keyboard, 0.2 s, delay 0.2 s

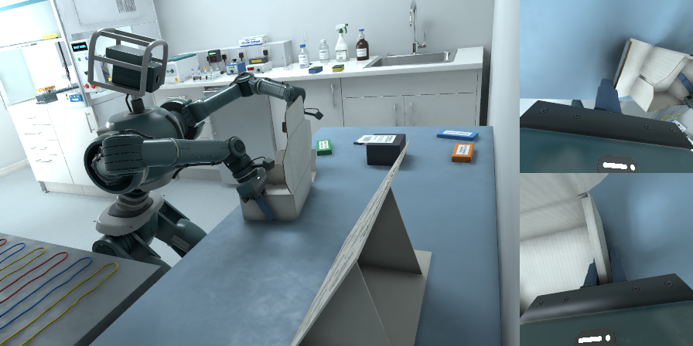R -47 524 991, 39 91 -14, -30 -2 -95, 16. L 55 486 1343, -12 90 -42, -25 -43 -86, 0. Base. Camera 546, -6 37 93, 99 15 0

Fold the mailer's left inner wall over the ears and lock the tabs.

L> a4 r17 s10 k1 q1 l3 z26
